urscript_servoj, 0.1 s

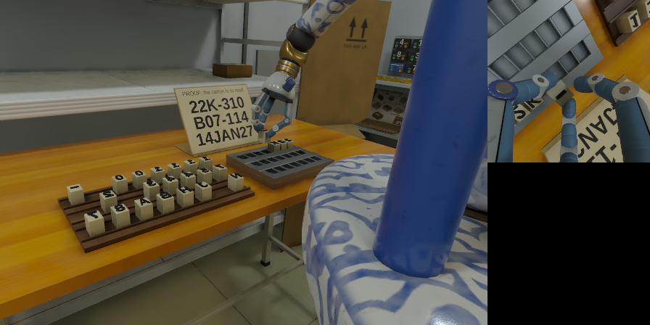R joints 2 55 26 79 2 57 -50, 539 219 95, -24 34 -91, 46 86 20, 24, tips 0 -23 146, 13 8 144, -19 11 147. Torso joints 520. Base. Camera -266 293 315, 93 -3 -37, -2 -100 5
servoj([0.0363, 0.9546, 0.4561, 1.3863, 0.0389, 1.0008, -0.8777])
rq_move(211)
set_thumb([0.000, -0.023, 0.146])
set_index([0.013, 0.008, 0.144])
set_middle([-0.019, 0.011, 0.147])
set_torso([0.520])
set_base([0.000, 0.000, 0.0000])

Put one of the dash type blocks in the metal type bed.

servoj([0.0437, 0.9685, 0.4509, 1.3659, 0.0333, 1.0113, -0.8898])
rq_move(238)
set_thumb([0.000, -0.017, 0.144])
set_index([0.013, 0.007, 0.143])
set_middle([-0.014, 0.003, 0.143])
